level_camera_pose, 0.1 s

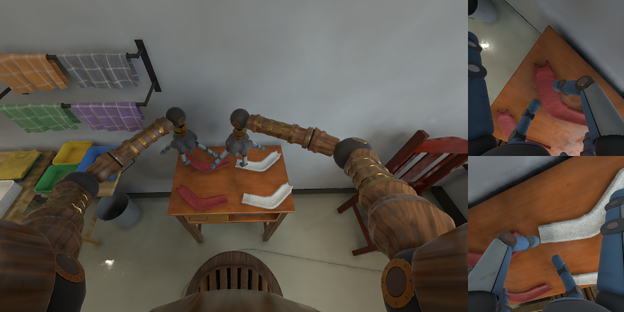R 22 800 552, 0 100 -1, 41 -1 -91, 44, tips 0 -32 179, 143 0 160, 0 31 179, -146 0 157. L -249 814 583, 0 100 0, 7 0 100, 44, tips 0 32 179, 146 0 157, 0 -32 179, -146 0 157. Base. Head 0 55. Camera 861, 0 81 58, 100 1 0
R505700388500600499541499409044t500500500i500500500m500500500r500500500 L438704396500600500507500600044t500500500i500500500m500500500r500500500 B500500500 E500500

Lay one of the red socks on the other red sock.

R499702390500600500541500409044t500501499i504500496 L438705397500600500507500600044
